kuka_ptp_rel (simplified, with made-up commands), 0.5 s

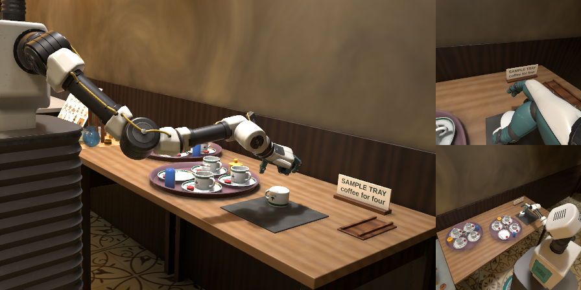R joints 31 38 65 49 -45 29, 622 -515 920, 45 44 -78, 78 -62 10, 88, tips 15 -5 124, 24 98 126, 6 98 126, -10 40 66, -22 39 59. Torso joints 369. Base. Camera -564 -1434 1320, 69 69 -22, 72 -69 5

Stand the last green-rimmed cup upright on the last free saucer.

PTP_REL {A1 0.34, A2 -0.15, A3 -6.77, A4 2.81, A5 4.27, A6 4.68}
